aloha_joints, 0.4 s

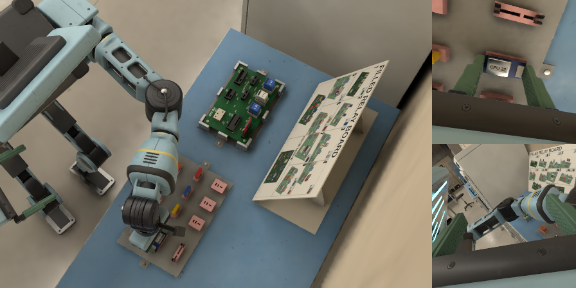R joints 105 31 -8 118 -76 75 24, 416 -124 402, 20 98 -7, 93 -21 -30, 110. L joints 124 3 -82 64 -99 96 72, 612 -6 28, 11 2 -99, 21 -98 0, 53. Torso joints 313. Base. Camera 989 -194 1591, -26 29 -92, 74 68 0
[2.161, 0.054, -1.423, 1.114, -1.734, 1.670, 1.259, 0.49, 1.825, 0.547, -0.135, 2.059, -1.332, 1.304, 0.422, 1.00, 0.313, 0.000, 0.000, 0.000]

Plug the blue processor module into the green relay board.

[2.204, 0.110, -1.395, 1.175, -1.701, 1.723, 1.269, 0.40, 1.827, 0.546, -0.138, 2.061, -1.334, 1.303, 0.424, 1.00, 0.313, 0.000, 0.000, 0.000]
